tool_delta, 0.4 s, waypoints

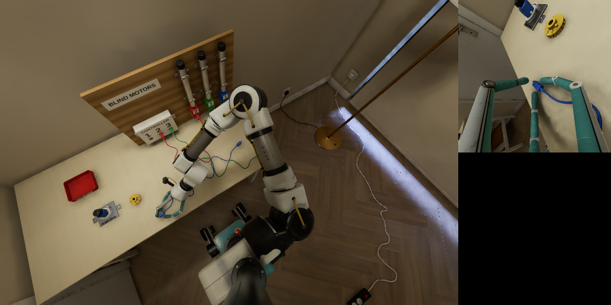R -315 891 37, -63 57 -52, 44 82 37, 30, tips 0 -22 199, 17 10 200, -20 12 199. Camera 915, 0 93 36, 100 0 0

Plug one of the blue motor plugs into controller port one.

R500508506501500500486t500506500i492495500m506497500
